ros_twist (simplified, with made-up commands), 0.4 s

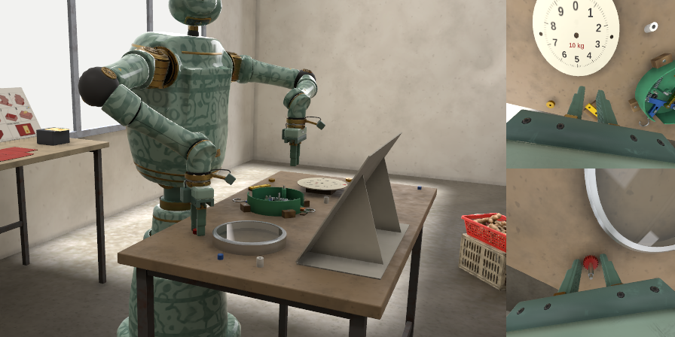R 303 -372 13, 0 -1 -100, 76 -64 0, 35. L 366 174 106, 0 1 -100, 6 -100 -1, 22. Base. Camera 987 -1523 458, -41 89 -21, 91 42 2

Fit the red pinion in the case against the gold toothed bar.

right_twist: {linear: {x: 0.000, y: 0.001, z: 0.021}, angular: {x: 0.00, y: 0.00, z: 0.00}}
right_gripper: {position: 0.020}
left_twist: {linear: {x: 0.000, y: 0.000, z: 0.000}, angular: {x: 0.00, y: 0.00, z: 0.00}}
left_gripper: {position: 0.022}
cmd_vel: {linear: {x: 0.000, y: 0.000}, angular: {z: 0.000}}
